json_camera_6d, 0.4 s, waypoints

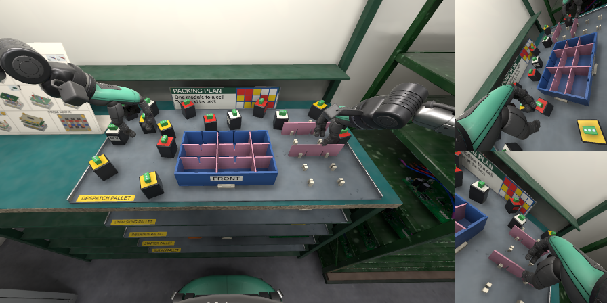R 290 -43 525, 1 61 79, -2 -79 61, 21, tips 15 29 125, 24 65 126, 6 65 125, -10 40 66, -22 40 59. L -234 -61 453, 0 66 75, -63 58 -52, 25, tips 15 -27 124, 23 -67 125, 6 -67 125, -10 -41 66, -21 -39 59. Base. Head -1 43. Camera 461, 0 -66 -75
{"right": {"position": [0.290, -0.043, 0.525], "rotation": [-1.000, 0.020, -0.006, -0.019, -0.789, 0.614], "gripper": 0.021, "thumb": [0.015, 0.029, 0.125], "index": [0.024, 0.065, 0.126], "middle": [0.006, 0.065, 0.125], "ring": [-0.010, 0.040, 0.066], "little": [-0.022, 0.040, 0.059]}, "left": {"position": [-0.234, -0.061, 0.453], "rotation": [0.773, 0.477, -0.419, -0.635, 0.576, -0.515], "gripper": 0.025, "thumb": [0.015, -0.027, 0.124], "index": [0.023, -0.067, 0.125], "middle": [0.006, -0.067, 0.125], "ring": [-0.010, -0.041, 0.066], "little": [-0.021, -0.039, 0.059]}, "base": [0.000, 0.000, 0.000], "head": [-0.013, 0.749]}

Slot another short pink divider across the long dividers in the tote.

{"right": {"position": [0.290, -0.031, 0.539], "rotation": [-1.000, 0.022, -0.006, -0.022, -0.789, 0.615], "gripper": 0.021, "thumb": [0.015, 0.029, 0.125], "index": [0.024, 0.065, 0.126], "middle": [0.006, 0.065, 0.125], "ring": [-0.010, 0.040, 0.065], "little": [-0.022, 0.040, 0.059]}, "left": {"position": [-0.234, -0.061, 0.453], "rotation": [0.773, 0.477, -0.419, -0.635, 0.576, -0.515], "gripper": 0.025, "thumb": [0.015, -0.027, 0.124], "index": [0.024, -0.067, 0.126], "middle": [0.006, -0.066, 0.126], "ring": [-0.010, -0.041, 0.065], "little": [-0.021, -0.038, 0.059]}, "base": [0.000, 0.000, 0.000], "head": [-0.013, 0.748]}
